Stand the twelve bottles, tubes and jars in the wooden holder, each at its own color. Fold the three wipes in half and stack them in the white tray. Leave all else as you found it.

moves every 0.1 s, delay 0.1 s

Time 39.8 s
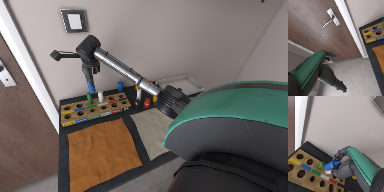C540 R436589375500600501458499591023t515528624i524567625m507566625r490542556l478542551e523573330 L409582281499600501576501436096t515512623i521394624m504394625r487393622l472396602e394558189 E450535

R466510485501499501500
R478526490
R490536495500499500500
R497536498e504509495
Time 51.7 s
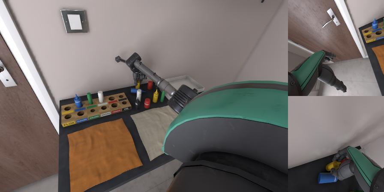C540 R498614423499600502541498591022t515527624i524563625m506564625r490540558l479541553e541572332 L409582281499600501576501435096t515512623i521394624m504394625r487393622l472396602e394558189 E450535

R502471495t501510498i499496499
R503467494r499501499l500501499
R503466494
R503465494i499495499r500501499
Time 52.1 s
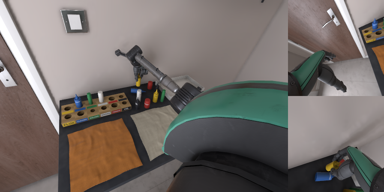C539 R499603421499600503541498591022t515527624i524563625m506564625r490542557l478542551e544569333 L409582281499600501576501435096t515512623i521394624m504394625r487393622l472396602e394558189 E450535

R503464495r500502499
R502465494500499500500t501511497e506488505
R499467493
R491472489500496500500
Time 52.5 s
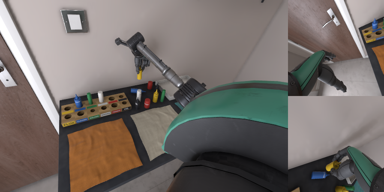C540 R500588419499600503541498591021t515527624i524563625m506564625r490543556l478542551e546565334 L409582281499600501576501436096t515512623i521394624m504394625r487393622l472396602e394558189 E450535

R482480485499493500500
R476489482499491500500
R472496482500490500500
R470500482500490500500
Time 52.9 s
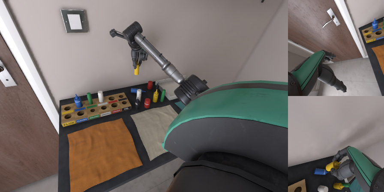C540 R492581413499600502531498595021t515527624i524563625m506564625r490543556l478542551e544565335 L409582281499600501576501435096t515512623i521394624m504394625r487393622l472396602e394558189 E450535

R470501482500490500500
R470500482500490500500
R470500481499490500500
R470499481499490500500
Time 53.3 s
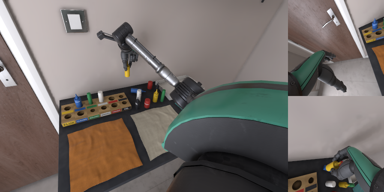C540 R478581404499600502515498599021t515527624i524563625m506564625r490543556l478542551e540567334 L409582281499600501576501435096t515512623i521394624m504394625r487393622l472396602e394558189 E450535

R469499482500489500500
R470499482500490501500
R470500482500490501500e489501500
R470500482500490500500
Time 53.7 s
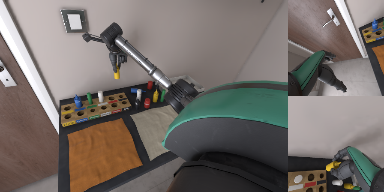C540 R466581397498600502502498600021t515527624i524563625m506564625r490543556l478542551e535568334 L409582281499600501576501435096t515512623i521394624m504394625r487393622l472396602e394558189 E450535

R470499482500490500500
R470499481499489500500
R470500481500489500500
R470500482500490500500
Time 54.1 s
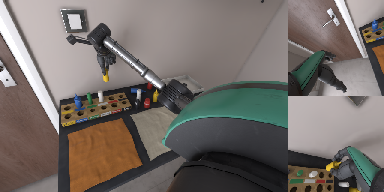C540 R454581389498600501486499599021t515527624i524563625m506564625r490543556l478542551e529569333 L409582281499600501576501435096t515512623i521394624m504394625r487393622l472396602e394558189 E450535

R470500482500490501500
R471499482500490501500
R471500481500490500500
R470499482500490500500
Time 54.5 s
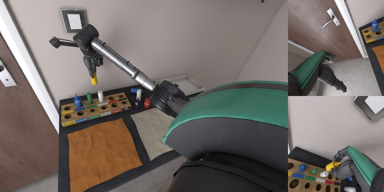C540 R439581381498600501470498595021t515527624i524563625m506564625r490543556l478542551e521570332 L409582281499600501576501435096t515512623i521394624m504394625r487393622l472396602e394558189 E450535

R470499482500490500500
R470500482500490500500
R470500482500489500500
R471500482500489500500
